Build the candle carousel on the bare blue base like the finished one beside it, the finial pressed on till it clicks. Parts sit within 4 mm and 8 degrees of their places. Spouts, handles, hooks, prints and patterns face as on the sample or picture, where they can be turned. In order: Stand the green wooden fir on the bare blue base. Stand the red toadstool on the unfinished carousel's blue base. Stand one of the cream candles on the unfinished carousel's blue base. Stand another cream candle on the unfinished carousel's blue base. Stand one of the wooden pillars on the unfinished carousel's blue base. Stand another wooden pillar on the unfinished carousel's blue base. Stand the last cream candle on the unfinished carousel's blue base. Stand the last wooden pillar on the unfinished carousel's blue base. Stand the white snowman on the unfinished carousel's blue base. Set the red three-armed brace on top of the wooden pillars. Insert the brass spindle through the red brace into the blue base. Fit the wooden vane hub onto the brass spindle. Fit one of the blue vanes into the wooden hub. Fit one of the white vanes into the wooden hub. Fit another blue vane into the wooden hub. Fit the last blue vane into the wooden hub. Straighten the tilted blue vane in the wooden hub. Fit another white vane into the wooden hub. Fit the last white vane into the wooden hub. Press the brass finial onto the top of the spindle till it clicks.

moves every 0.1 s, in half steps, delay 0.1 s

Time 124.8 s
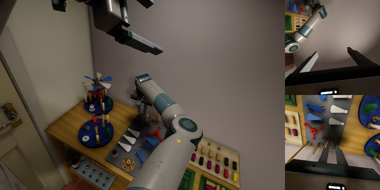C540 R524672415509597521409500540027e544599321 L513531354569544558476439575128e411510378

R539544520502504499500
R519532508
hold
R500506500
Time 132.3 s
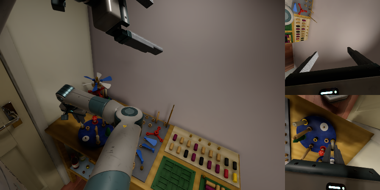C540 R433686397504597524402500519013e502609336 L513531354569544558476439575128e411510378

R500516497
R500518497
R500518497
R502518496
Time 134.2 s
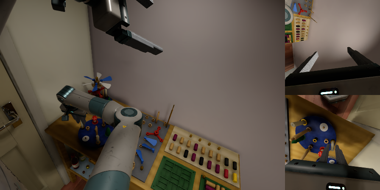C540 R433687397504597523402500519025e501609336 L513531354569544558476439575128e411510378

R500470497
R503444497
R507424499
R525412503500504500500
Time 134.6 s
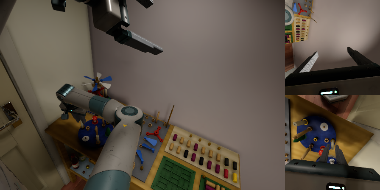C540 R433684397504597523402500519025e502607337 L513531355569544558476439575128e411510378

R552414507503506500500
R584432515503512500500
R614452521504514499500
R631470525504518499500e586486477
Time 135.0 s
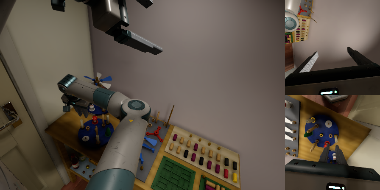C540 R440671398505597524402499522025e508599337 L512531354569544558476439575128e411510378

R641480528504518499500e588492472
R643486528503520497500e583500469
R645488527503520497500e580494469
R645490527503520497500e576494467
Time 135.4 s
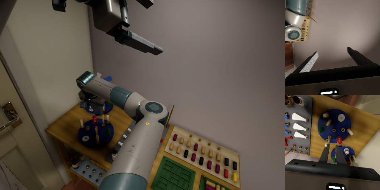C540 R461667403507596525405499531025e522597333 L513531354569544558476439575128e411510378

R646490528504520499500e573492467
R646490528506518498500e568496466
R648490527506520498500
R645490527505520496500
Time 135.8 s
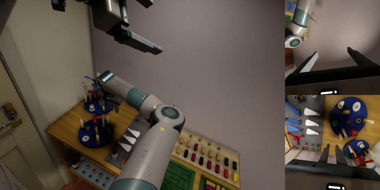C540 R483666408511596526409499541025e534596328 L513531354569544558476439575128e411511378

R645492527505520496500
R645490527503518497500
R648490527503518497500
R646490528505520496500
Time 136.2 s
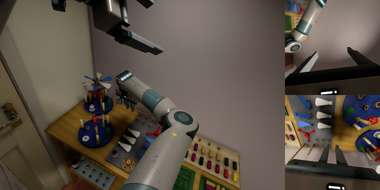C540 R506665412515595527413500550025e542595323 L513531354569544558476439575128e411510378

R646490528505520496500
R645490527505520496500
R644492525505518496500
R627502524505516496500
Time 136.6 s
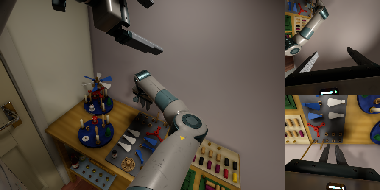C540 R529664417519594527419500559025e547594320 L513531354569544558476439575128e411510378

R608516519503512497500
R574530512503508497500
R543536506
R520528502
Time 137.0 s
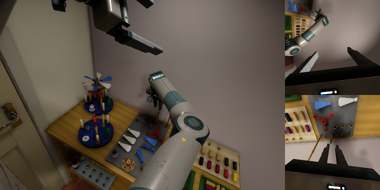C540 R547666421522594527424499565025e548595319 L513531354569544558476439575128e411510378

hold
hold
hold
hold
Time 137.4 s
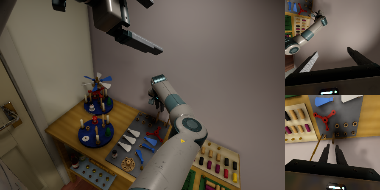C540 R550670421523594527424500565025e547597319 L513531354569544558476439575128e411510378

R497506497
R497518497
R496534495
R497544497
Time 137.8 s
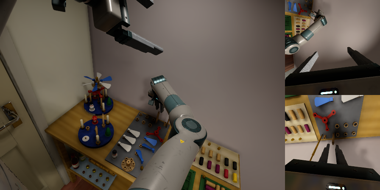C540 R550671421523594527424500565025e547598319 L513531354569544558476439575128e411510378

R497550497
R497550497
R497540497
R500528497
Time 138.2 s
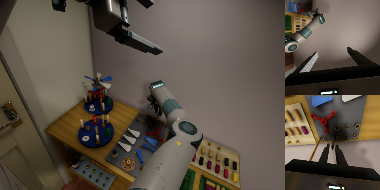C540 R550679421523594527424500565025e546602319 L513531354569544558476439575128e411510378

R500516497
hold
hold
hold
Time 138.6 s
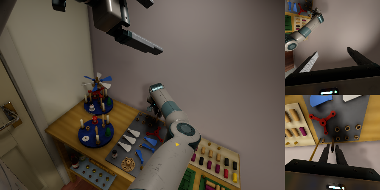C540 R550682421523594527424500565025e545604319 L513531354569544558476439575128e411510378

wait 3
R500498497500500500475
hold
hold
R500494497
R497478497
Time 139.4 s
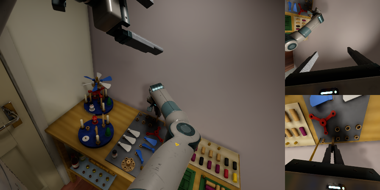C540 R550682421523594527424500565011e545604319 L513531354569544558476439575128e411510378

R491460495500498500500
R466440489500494500500
R437430482500488500500
R403430475500478500500
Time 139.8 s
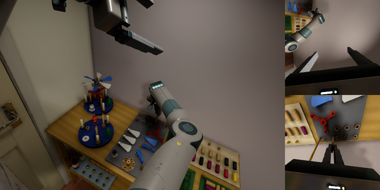C540 R549678421523594527424500565011e546602319 L513531354569544558476439575128e411510378

R381434470500472500500e512474496
R366442467498468501500
R359444465498466501500
R356448465498464501500
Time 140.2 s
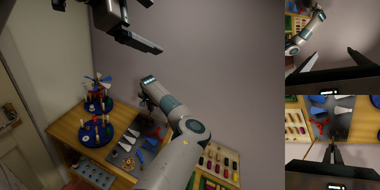C540 R532668417519593530416500554011e549596317 L513531354569544558476439575128e411510378

R355448463498464501500
R355448463500464500500
R356446462500464500500
R356448462498464501500
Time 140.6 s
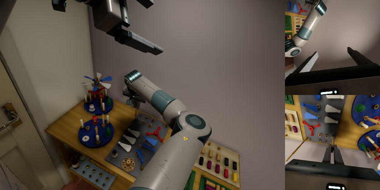C540 R510660412513593533407500537011e548592319 L513531354569544558476439575128e411510378

R357448463498462501500
R357448463498462501500
R357448463500464500500
R356448462500464500500
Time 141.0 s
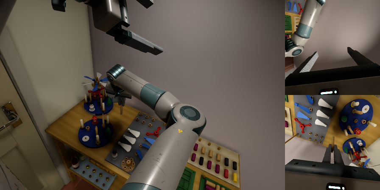C540 R487652407506594535402500518011e543587323 L513531354569544558476439575128e411510378

R356452462500464500500
R359466462498464501500
R363486464500466500500
R378518467500468500500e443522528
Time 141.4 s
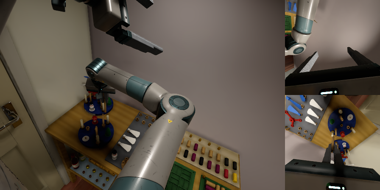C540 R465644401499594535400500498011e534582328 L513531354569544558476439575128e411510378

R394552470500468500500
R416586475498468501500
R437608482501468502500
R457616485501472502500
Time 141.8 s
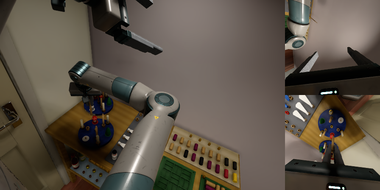C540 R447650397494594534402500481011e525587332 L512531354569544558476439575128e411510378

R474612490501478502500
R485594491
R493570495
R497542497
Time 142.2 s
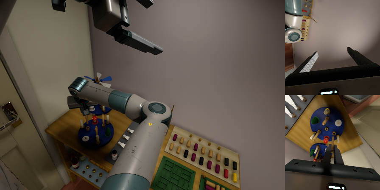C540 R441668396489594533405500468011e523598332 L513531354569544558476439575128e411510378

hold
hold
hold
hold
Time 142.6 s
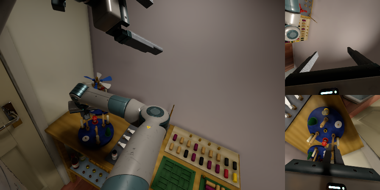C540 R441674396488594533406500467011e522601332 L513531354569544558476439575128e411510378

hold
R500498497
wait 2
R500500497
R501504494
R501510494
R501512494
R500514497
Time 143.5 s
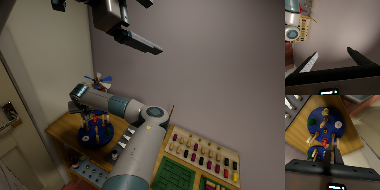C540 R441675395488594533406500467011e522602332 L513531354569544558476439575128e411510378

R500512497
R500512497
R500512497
R500516497
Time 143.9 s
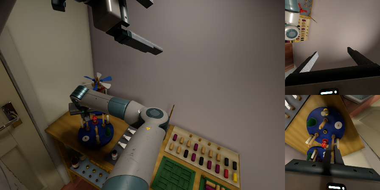C540 R441677395488594533406500467011e522603332 L513531354569544558476439575128e411510378

R500518497
R500520497
R500522497
R500524497
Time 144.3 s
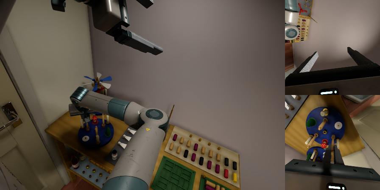C540 R441678395488593534406500467011e522604332 L513531354569544558476439575128e411510378

R502526499499500498500
R502526499
R502526499
R502526496
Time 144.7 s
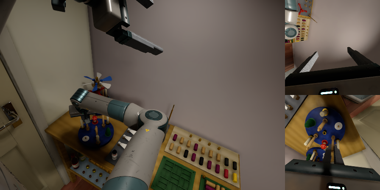C540 R441680395488593534406500467011e522605332 L513531354569544558476439575128e411510378

R500500500500500500500
R502498499
hold
hold
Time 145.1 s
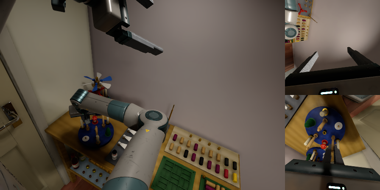C540 R441680395488593534406500467011e522605331 L513531354569544558476439575128e411511378

hold
hold
R500500497499500498519
hold
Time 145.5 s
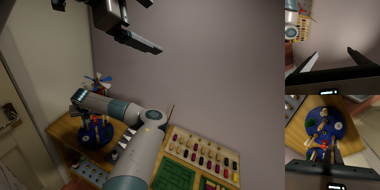C540 R441680395488593534406500467011e522605332 L512531354569544558476439575128e411510378

R502498499
R502494499
R502482499
R500466497
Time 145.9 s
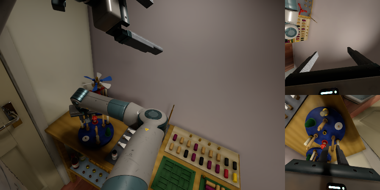C540 R441680396489594533406500467030e522604332 L513531355569544558476439575128e411510378

R500438497
R503414495
R515414483497496500500
R532430466493490498500
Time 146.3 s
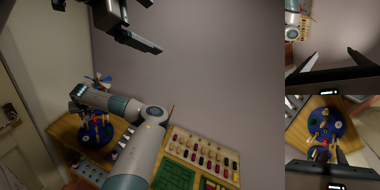C540 R441673396489594533406500467030e522600332 L513531354569544558476439575128e411510378

R562464440488480494500
R588494418484472493500
R607516403480466491500
R614528396477464488500
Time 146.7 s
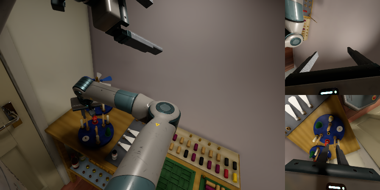C540 R449665389488595527409501459030e531593329 L512531354569544558476439575128e411510378

R615532391476462486500
R615534391477462485500
R618534392476460483500
R617536393478462482500
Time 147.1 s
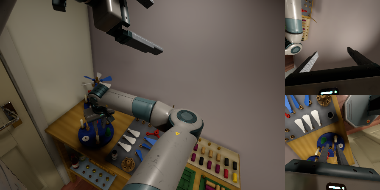C540 R467669373491599514419501442030e545592321 L513531354569544558476439575128e411510378

R604542406481466482500
R587550422483472485500
R558552448490480490500
R533548468
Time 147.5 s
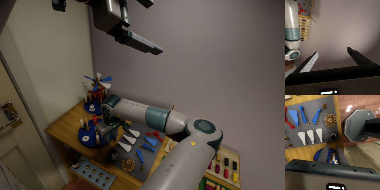C540 R484676358498600503431501427030e556592313 L513531354569544558476439575128e411510378

R515534483497494497500
hold
hold
hold
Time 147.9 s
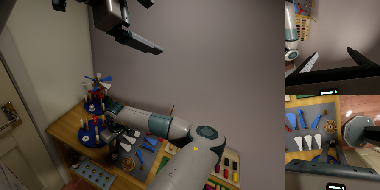C540 R488682354500600500435500424030e558595310 L513531354569544558476439575128e411510378

hold
R499504498
R499512498500502500500
R499520498
R499526498
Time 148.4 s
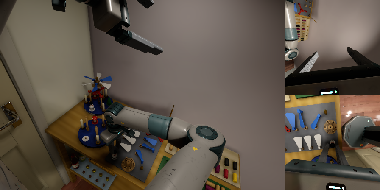C540 R488683354500600500435500424030e557596310 L513531354569544558476439575128e411510378

R499524498
R499520498
R499512498
hold
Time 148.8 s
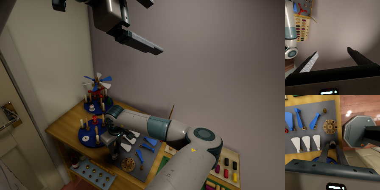C540 R488687354500600500435500424030e557598310 L513531354569544558476439575128e411510378

hold
hold
hold
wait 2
R499498498500500500471
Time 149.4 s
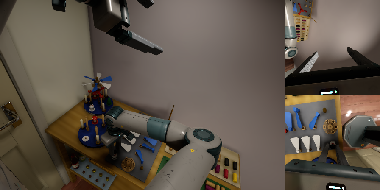C540 R488688354500600500435500424030e557599310 L513531354569544558476439575128e411510378

R500498497
hold
hold
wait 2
R500488500
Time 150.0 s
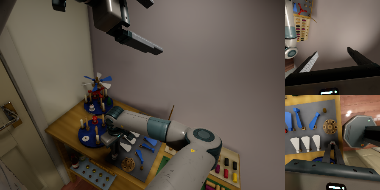C540 R488688354500600500435500424014e557599310 L513531354569544558476439575128e411510378

R499472498
R494448502500510500500
R488426504500524500500
R476412509500540500500
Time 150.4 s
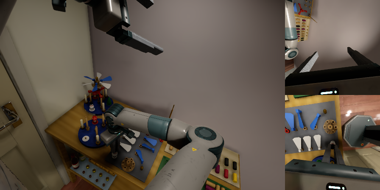C540 R488684354500600500433500426014e557597310 L513531354569544558476439575128e411510378

R464410516500552500500
R451418522500558500500
R440428531500560500500
R428442535500562500500
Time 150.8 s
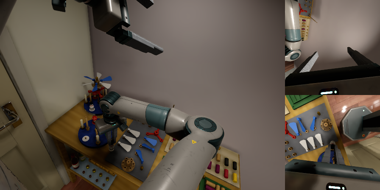C540 R482670357500600500415500447014e555590314 L513531354569544558476439575128e411510378

R422454540500562500500
R416464542500564500500
R413474545500564500500
R408482546500564500500
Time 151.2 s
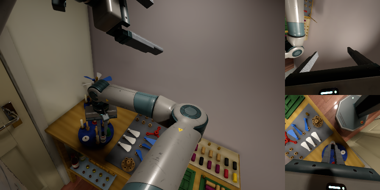C540 R470663364500600499402500478014e545586322 L513531354568544558476439575128e411510378

R408492546500564500500
R408502546501562502500
R411516543503562500500
R419530540503560500500
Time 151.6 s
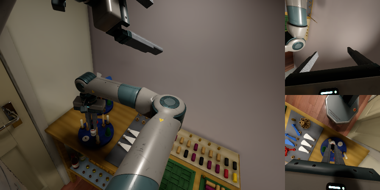C540 R456662371500600499401500513014e531586330 L513531354568544558476439575128e411510378

R431546535503560500500
R446562528503558500500
R459574520501554502500
R473576511501542502500
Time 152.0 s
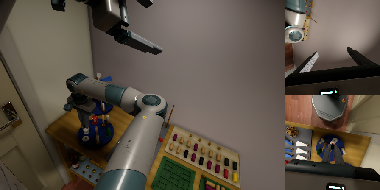C540 R445670377500600499410501544014e519591335 L512531355569544558476439575128e411510378

R485566504500526500500
R493546501
R499526498
R499510498
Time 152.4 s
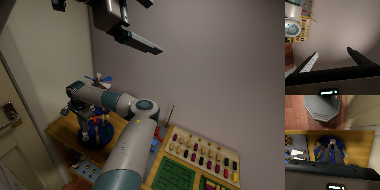C540 R443680378500600499418501557014e514598335 L513531354569544558476439575128e411510378

hold
hold
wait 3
R500500497501502502500
R500504497500504500500
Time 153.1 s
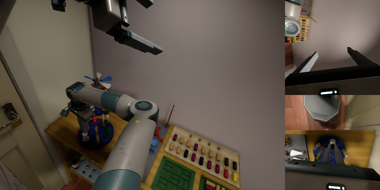C540 R443681379500600499418501557014e514599335 L513531354569544558476439575128e411510378

R502508496500506500500
R502512496
R500512497500504500500
R500514497
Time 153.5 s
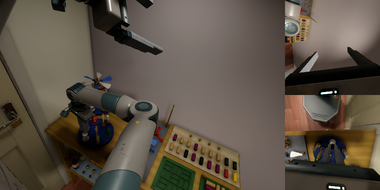C540 R443683378500600499419501559014e514600335 L513531354569544558476439575128e411510378

R500512497
R500514497
R500512497
R500512497
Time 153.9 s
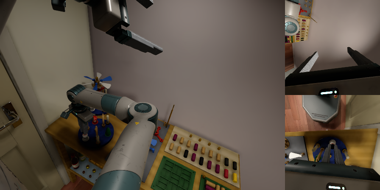C540 R443685378500600499420501559014e513601335 L513531354569544558476439575128e411510378

R500510497
hold
R500498497
hold
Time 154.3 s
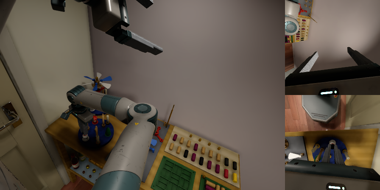C540 R443686378500600499420500559014e513602335 L512531354569544558476439575128e411510378

hold
hold
hold
hold
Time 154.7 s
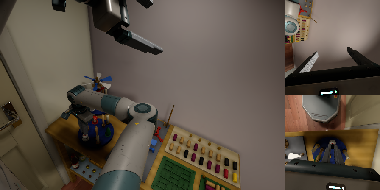C540 R443686378500600499420500559014e513602335 L513531355569544558476439575128e411510378

R500498497502500499529
hold
R502498499
R502498499500500500500
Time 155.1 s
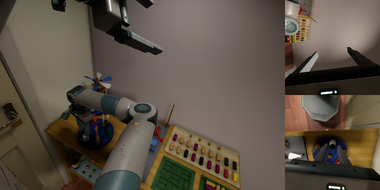C540 R443686378500600499420501559043e513602335 L513531354569544558476439575128e411510378

hold
hold
R500492497
R500476497
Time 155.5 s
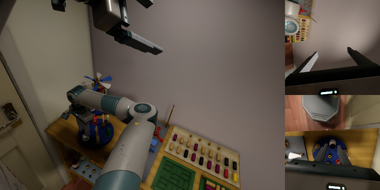C540 R443686379500600499420501559043e513602335 L513531354569544558476439575128e411510378

R502452499500502500500
R510424500500506500500
R521406501502514499500
R545404505502524499500
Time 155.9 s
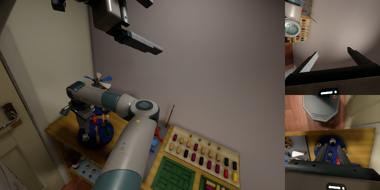C540 R443678379500600499421501561043e514598335 L513531355569544558476439575128e411510378

R569418509503534497500
R597442515503540497500
R618468518503546497500
R633494521503550497500
